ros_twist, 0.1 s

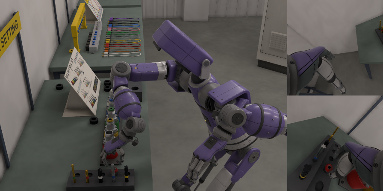R 519 -10 82, 0 1 -100, 92 -39 0, 46, tips 15 16 124, 24 77 125, 6 78 125, -10 40 66. L 335 429 322, 0 0 -100, -99 -17 0, 96, tips 15 12 123, 21 -106 124, 4 -106 125, -13 -107 122. Base. Camera 923 1281 1217, -34 -79 -50, -91 40 -1

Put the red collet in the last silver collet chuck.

right_twist: {linear: {x: -0.001, y: -0.001, z: -0.070}, angular: {x: -0.05, y: 0.08, z: 0.09}}
right_gripper: {position: 0.041}
right_thumb: {thumb_x: -0.001, thumb_y: 0.046, thumb_z: 0.000}
right_index: {index_x: 0.000, index_y: -0.020, index_z: 0.000}
right_middle: {middle_x: 0.000, middle_y: -0.010, middle_z: 0.000}
right_ring: {ring_x: 0.000, ring_y: 0.000, ring_z: 0.000}
left_twist: {linear: {x: 0.000, y: 0.000, z: 0.000}, angular: {x: 0.00, y: 0.00, z: 0.00}}
left_gripper: {position: 0.096}
left_thumb: {thumb_x: 0.000, thumb_y: 0.000, thumb_z: 0.000}
left_index: {index_x: 0.000, index_y: 0.000, index_z: 0.000}
left_middle: {middle_x: 0.000, middle_y: 0.000, middle_z: 0.000}
left_ring: {ring_x: 0.000, ring_y: 0.000, ring_z: 0.000}
cmd_vel: {linear: {x: 0.000, y: 0.000}, angular: {z: 0.00}}
